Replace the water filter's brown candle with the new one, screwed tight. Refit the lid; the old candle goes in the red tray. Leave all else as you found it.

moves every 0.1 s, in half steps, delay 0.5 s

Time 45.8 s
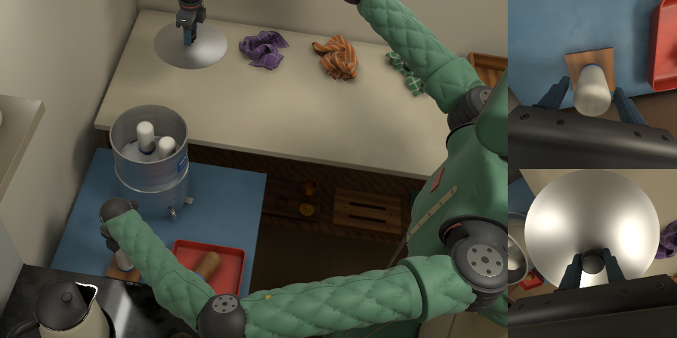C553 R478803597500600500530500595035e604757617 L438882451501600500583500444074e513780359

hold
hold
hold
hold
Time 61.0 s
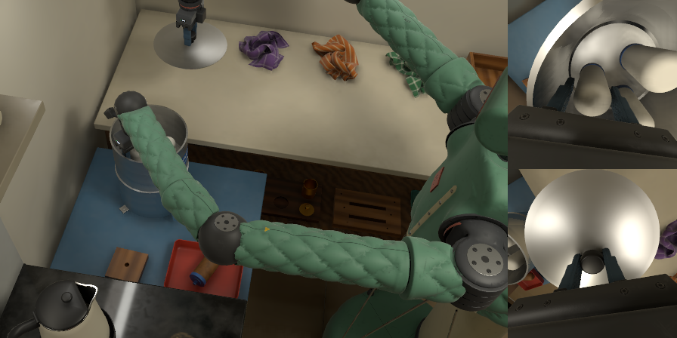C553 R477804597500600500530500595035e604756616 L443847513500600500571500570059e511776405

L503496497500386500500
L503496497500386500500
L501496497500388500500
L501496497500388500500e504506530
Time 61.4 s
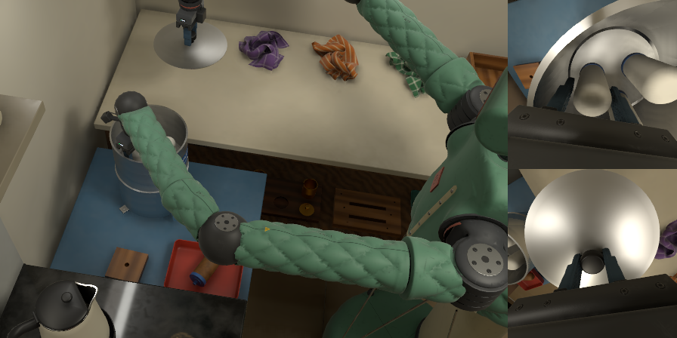C553 R477804597500600500530500595035e604756616 L443847513500600500538500592059e511775405

L503496497500390500500
L503496497501386502500
L503498497500388500500
L501496497500388500500
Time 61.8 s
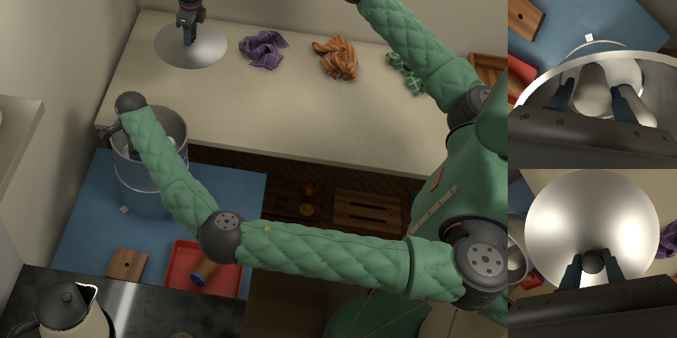C553 R477804597500600500530500595035e604756616 L443847513500600500459500591059e511775405

L501496497500388500500
L501496497500390500500
L503496497500390500500e505504532
L503496497500388500500
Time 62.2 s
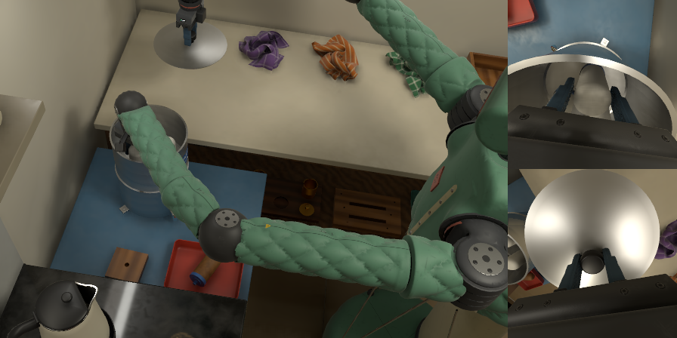C553 R478804597500600500530500595035e604756616 L443847513500600500406500534059e511773405

L503496497500386500500
L501498497500388500500
L501496497498390501500
L501496497498388501500
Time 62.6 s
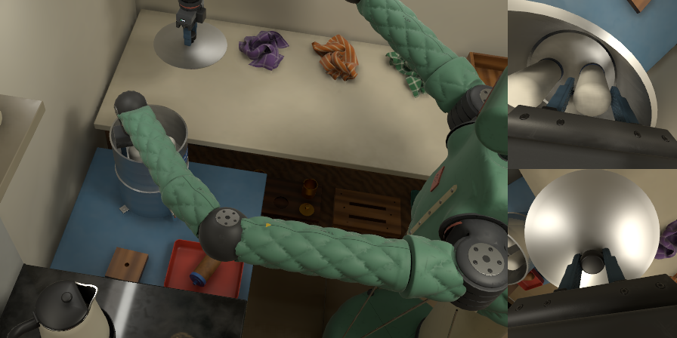C553 R477804597500600500530500595035e604756616 L443847513501600500410500457059e511772406

L503496497500388500500
L503496497501394502500
L503496497501430502500
L502496499500472500500
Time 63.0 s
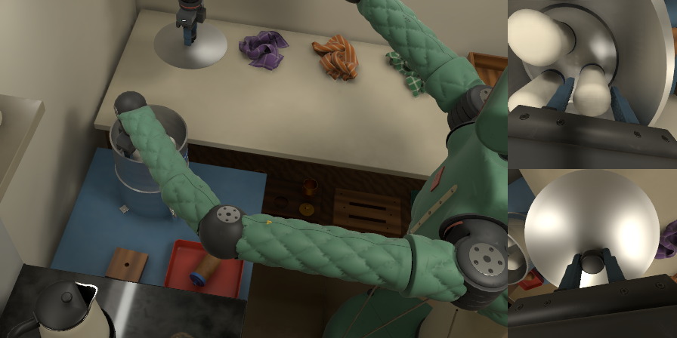C553 R478803597500600500530500595035e604756616 L443847513501600500469500405059e511770406

hold
L501498497500500500460
L503496495500500500460
L503496497500502500460
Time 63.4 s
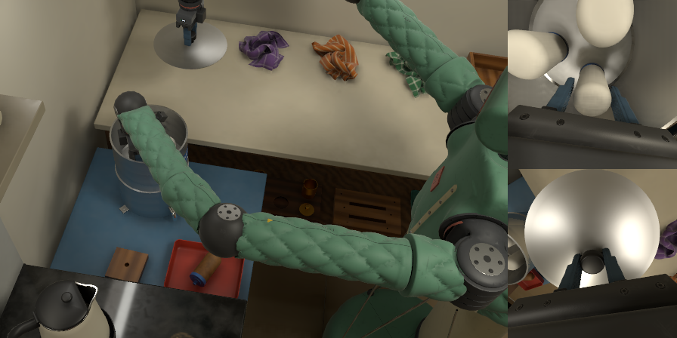C553 R477804597500600500530500595035e604756616 L443847513500600500542500409059e511769406

L503496497500502500460
L503496497500508500490
L503496497500544500490
L503496497500584500490
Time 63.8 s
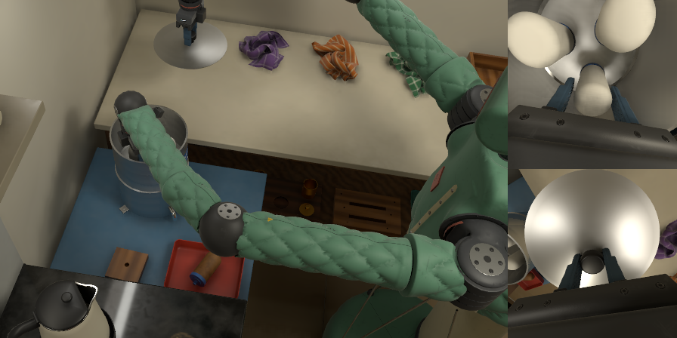C553 R477804597500600500530500595035e604756616 L443847513500600500547500412058e511769406

L503496497500608500500
L503496497500614500500
L503496497500614500500
L503496497500612500500
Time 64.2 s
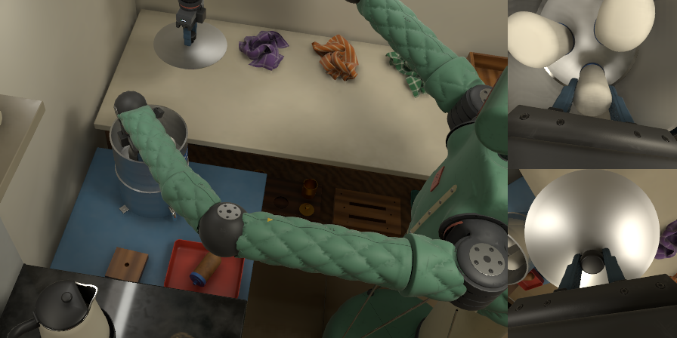C553 R477804597500600500530500595035e604756617 L443847513500600500543500410049e511769406

L503496497500612500500e504518530
L503496497500612500500
L503496497500614500500
L503496497500612500500
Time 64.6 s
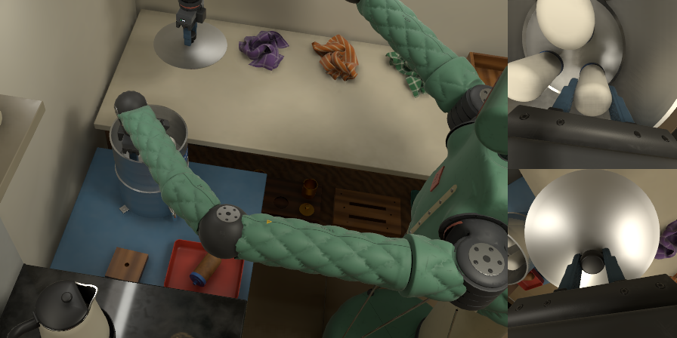C553 R477804597500600500530500595035e604756617 L443847513500600499469500405049e511771406

L503496495500614500500
L503496495500614500500
L503496495500614500500
L501496496500610500500
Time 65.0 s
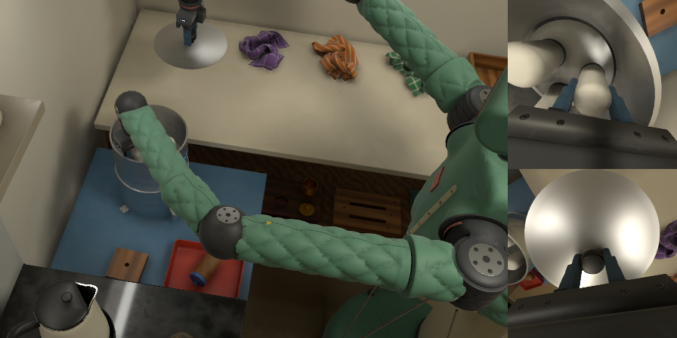C553 R478804597500600500530500595035e604756616 L443847513500600500411500455049e511772406

L501496497500612500500
L501496497500614500500
L501496497500612500500
L501496496500612500500
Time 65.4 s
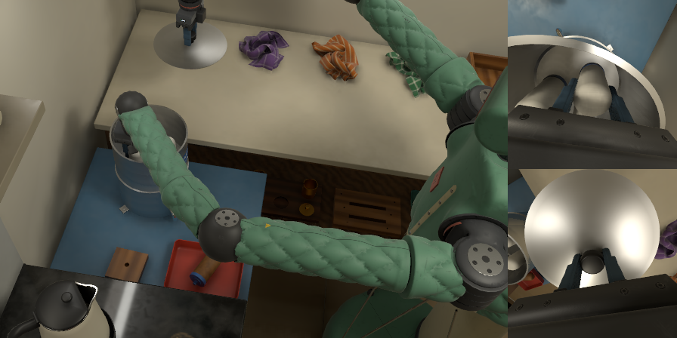C553 R477804597500600500530500595035e604756617 L443847513500600500406500534049e511773405

L501496496500614500500
L501496496500614500500e504510530
L501496497500612500500
L501496497500602500510
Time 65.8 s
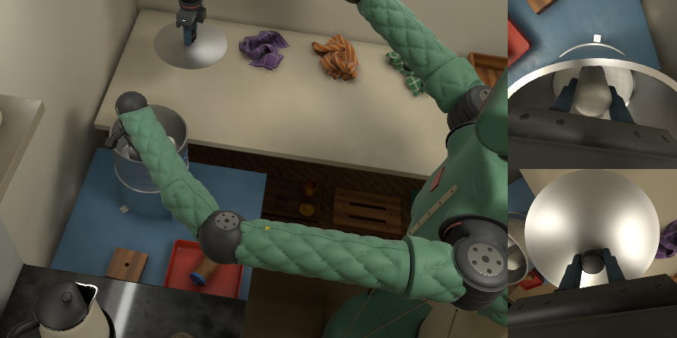C553 R478803597500600500530500595035e604756616 L443847513500600500459500591049e511775405

L501496497500568500500
L501496497500528500500
hold
hold
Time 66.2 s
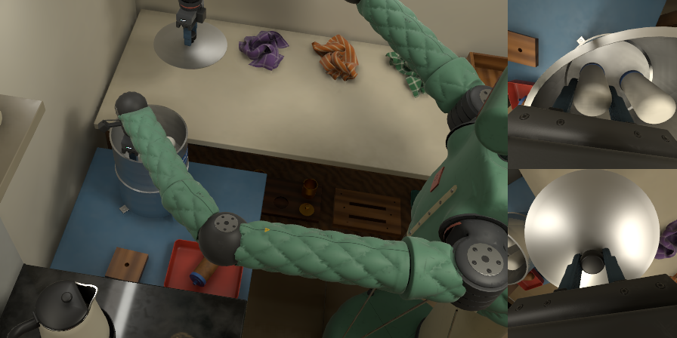C553 R478803597500600500530500595035e604756616 L443847513500600500537500593049e511775405

hold
hold
L503496497500458500500
L501496497500414500500
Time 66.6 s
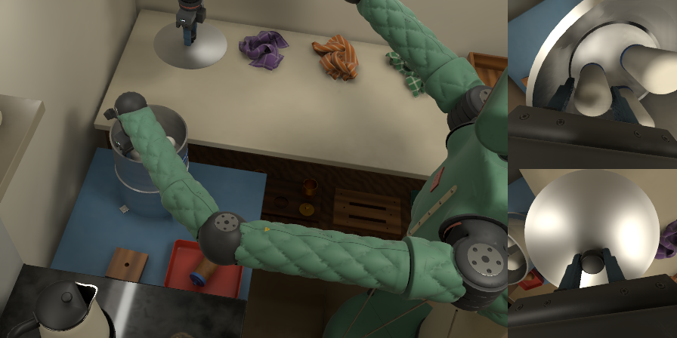C553 R477804597500600500530500595035e604756616 L443847513500600500570500571059e511775405

L501496497500392500500
L501496497500394500500
L503496497500394500500
L503496497500390500500
L503496497500392500500
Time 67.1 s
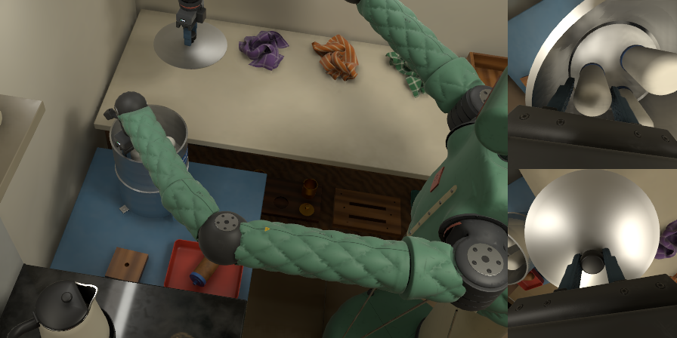C553 R477804597500600500530500595035e604756616 L443847513500600500555500583059e511775405

L501496497500392500500
L501496497500394500500
L503496497500392500500
L503496497500394500500
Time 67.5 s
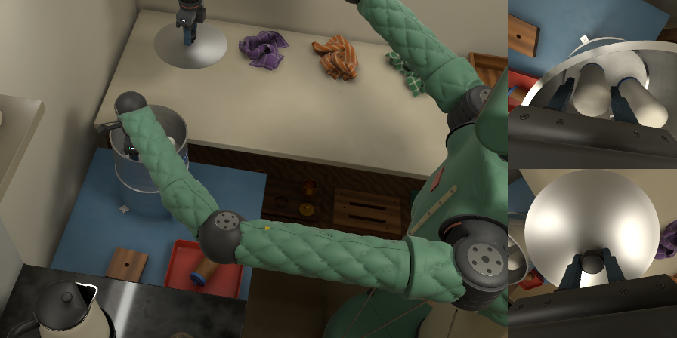C553 R477804597500600500530500595035e604756616 L443847513500600500482500598059e511775405

Re478506486 L503496497500392500500e504504530
L501496497501394502500
L501496497501392502500
L503498497500390500500
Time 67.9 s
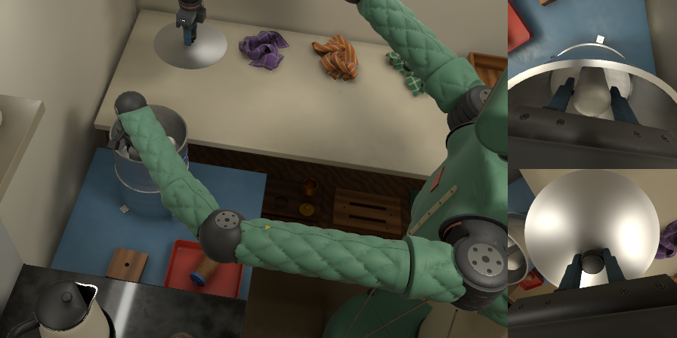C553 R477804597500600500530500595035e604756616 L443847513500600500419500558059e511774405

L503496497500392500500
L501496497500394500500
L501496497500394500500
L503496497500392500500
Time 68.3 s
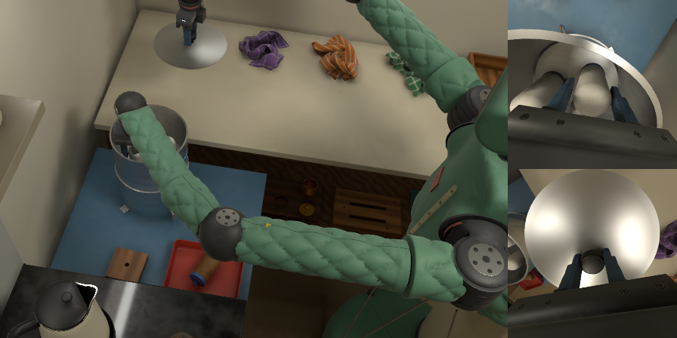C553 R477804597500600500530500595035e604756616 L443847513500600500401500485059e511772405

L503496497500392500500
L501496497500392500500
L501496497500392500500e505504534
L504496499500392500500
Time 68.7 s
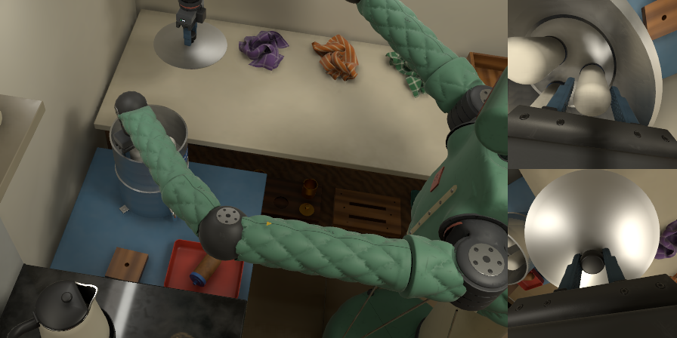C553 R477804597500600500530500595035e604756616 L443847513500600500439500420059e511771406

L502496499500392500500
L503498497500390500500
L501496497500398500500
L501496497500436500500
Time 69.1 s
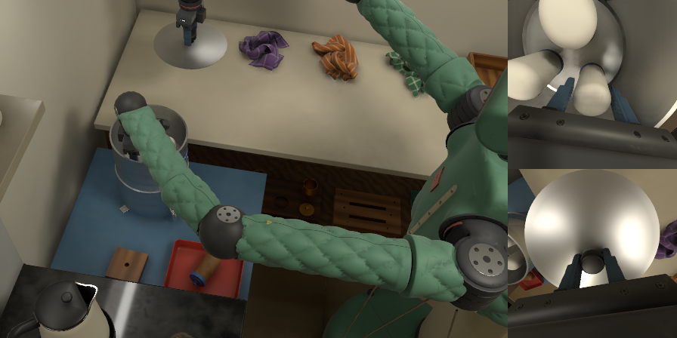C553 R478803597500600500530500595035e604756616 L443847513501600500511500401059e511770406

L501496497500474500500
hold
L503496497500500500482
L503496497
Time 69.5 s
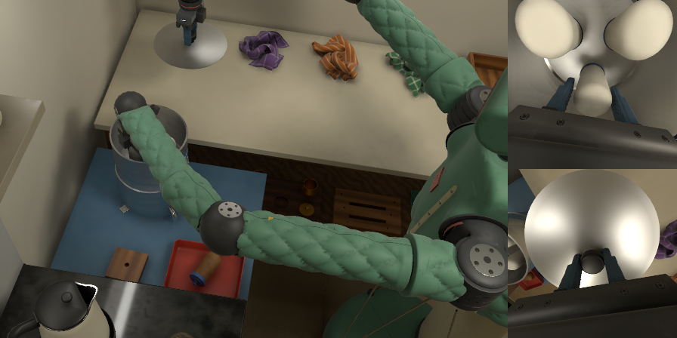C553 R477803597500600500530500595035e604756616 L443847513500600500577500436059e512768406

hold
hold
L501496497500506500500
L501496497500542500500
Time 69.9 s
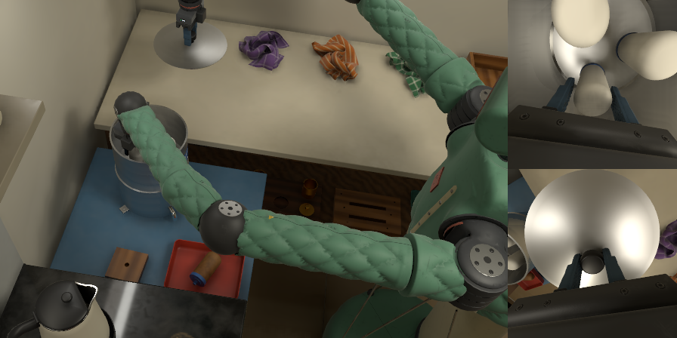C553 R477804597500600500530500595035e604756616 L443847513500600500588500453059e512767407

L501496497501580502500
L501496497501602502500
L501496497500606500500
L501496497500604500500
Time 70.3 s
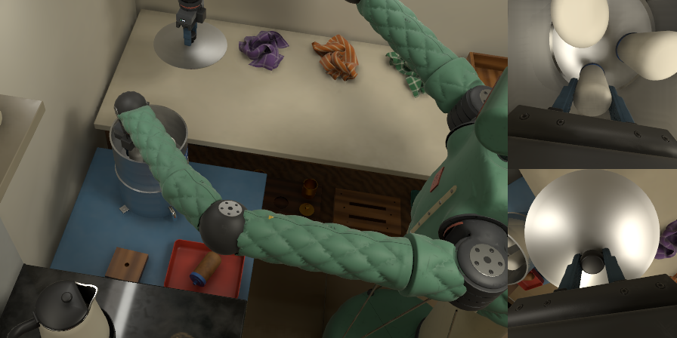C553 R477804597500600500530500595035e604756616 L443847513501600500588500452049e512767407

L501496497500606500500
L501496497500606500500
L501496497500604500500
L501496497502606499500
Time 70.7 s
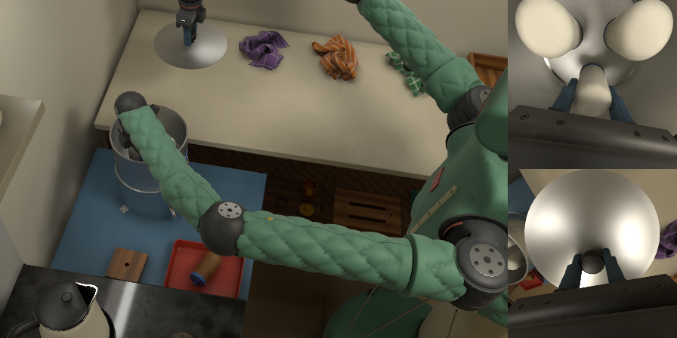C553 R477804597500600500530500595035e604756616 L443847513501600500549499413049e512769406

L501496497502608499500
L501496497500608500500e505516528
L501496497500604500500
L501496497500608500500
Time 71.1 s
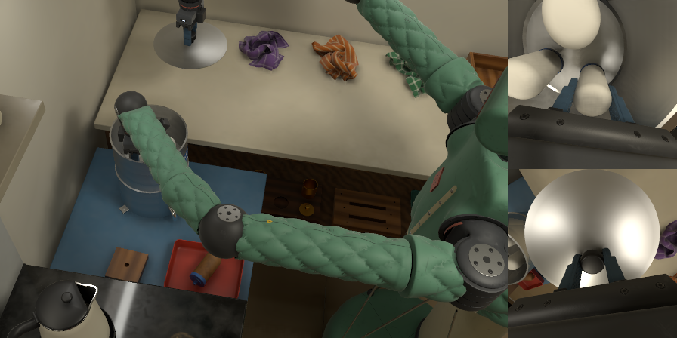C553 R478803597500600500530500595035e604756616 L443847513500600499477499403049e511771406

L501496497500606500500
L501496497500604500500
L501496497500606500500
L501496497500606500500
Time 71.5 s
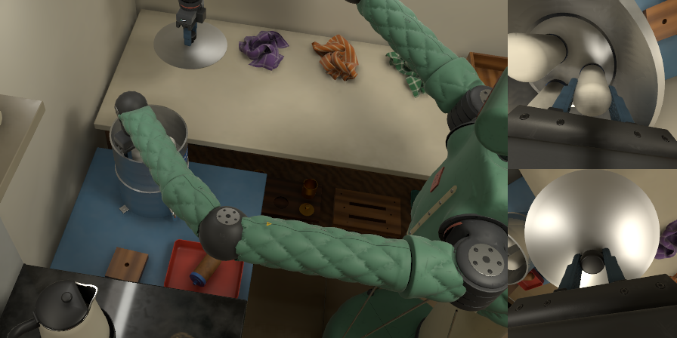C553 R477803597500600500530500595035e604756616 L443847513500600499416500446049e511772406

L501496497500606500500
L501496497500604500500
L503496497500606500500
L503496497500606500500
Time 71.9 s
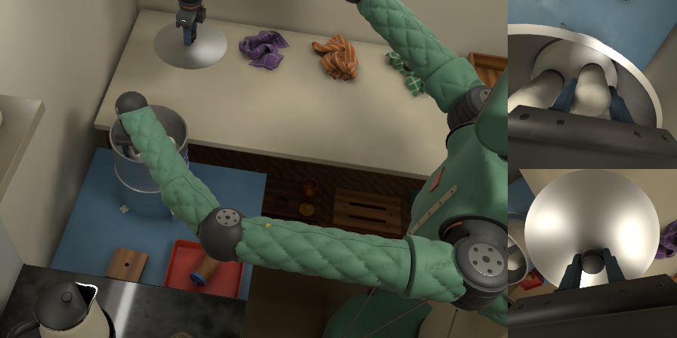C553 R477804597500600500530500595035e604756616 L443847513499600500402500518049e511773405

L503496497500604500500
L503496497500596500500
L503496497500582500500
L503496497500568500500
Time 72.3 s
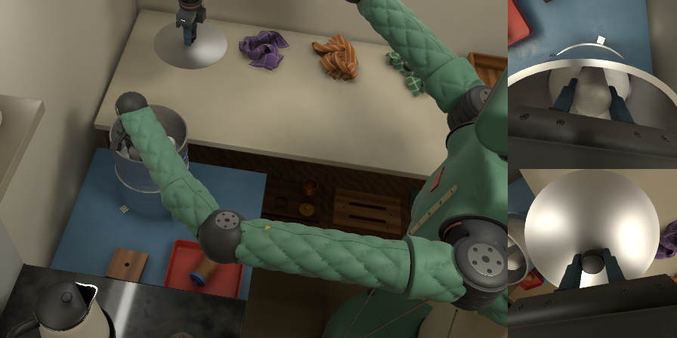C553 R477804597500600500530500595035e604756616 L443847513499600500441500581049e511775405

L503496497500552500500
L503496497500530500500
hold
hold
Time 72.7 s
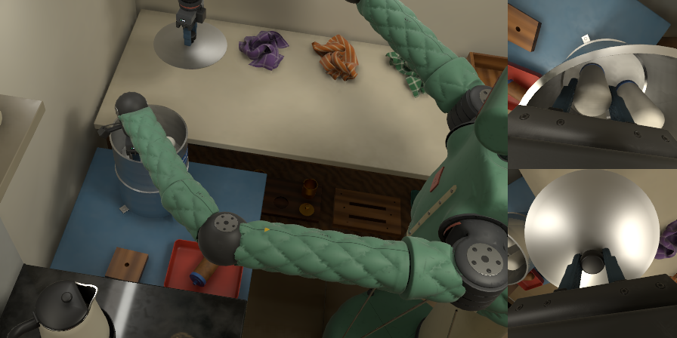C553 R477804597500600500530500595035e604756616 L443847513500600500507500600049e511776404

hold
L503496497500524500500
L503496497500542500500
L503496497500536500500
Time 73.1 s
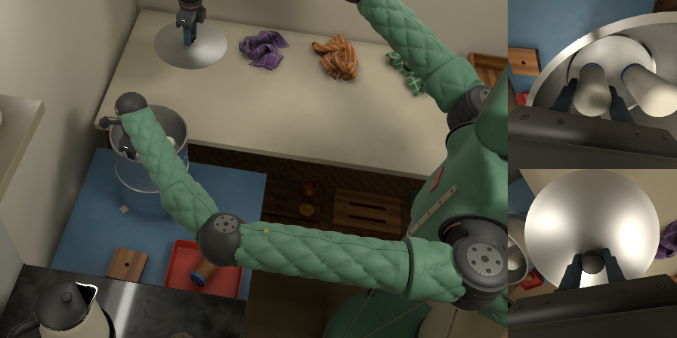C553 R477804597500600500530500595035e604756616 L443847513500600501537500593049e511776404

hold
L501496497
L501496497500508500500
hold
